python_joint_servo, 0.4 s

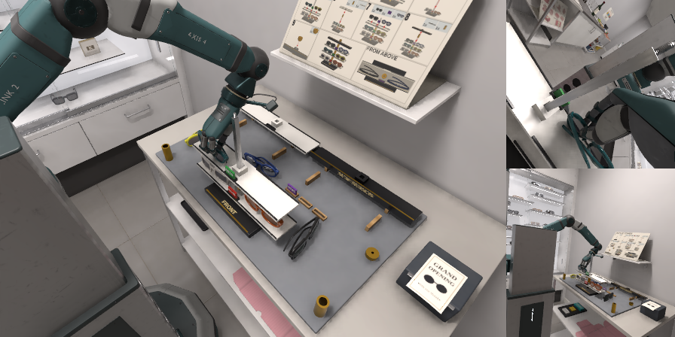R joints 99 49 78 94 158, -17 -455 192, 24 6 -97, -14 99 2, 2, tips 15 38 125, 21 55 125, 4 54 126. Torso joints 719. Base. Camera -536 -162 712, 55 -44 -71, -65 -76 -3
arm.servo_j([1.736, 0.849, 1.367, 1.633, 2.757])
arm.gripper.move(0.002)
arm.move_thumb(0.015, 0.038, 0.125)
arm.move_index(0.021, 0.055, 0.125)
arm.move_middle(0.004, 0.054, 0.126)
torso.move(0.719)
base.move(0.000, 0.000, 0.000)

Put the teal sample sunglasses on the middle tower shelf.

arm.servo_j([1.736, 0.856, 1.367, 1.624, 2.757])
arm.gripper.move(0.000)
arm.move_thumb(0.015, 0.046, 0.122)
arm.move_index(0.021, 0.050, 0.123)
arm.move_middle(0.004, 0.050, 0.124)
